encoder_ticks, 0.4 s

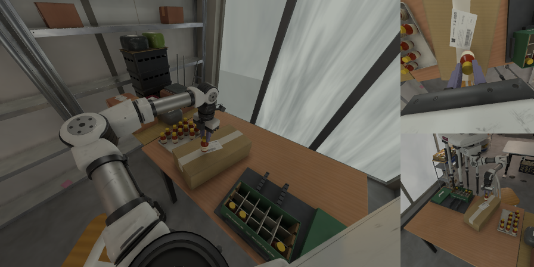R joints -28 106 86 105 74 90 -14, 673 -214 235, 1 0 -100, -90 -44 -1, 24. Torso joints 619. Base. Head -21 41. Camera 249 -29 668, 70 -26 -66, -35 -94 0
1731,3254,3027,3245,2891,3068,1887,24,619,0,0,2048,1814,2518

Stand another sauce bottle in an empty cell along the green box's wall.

1729,3277,2989,3421,2854,3041,1706,20,619,0,0,2048,1816,2519
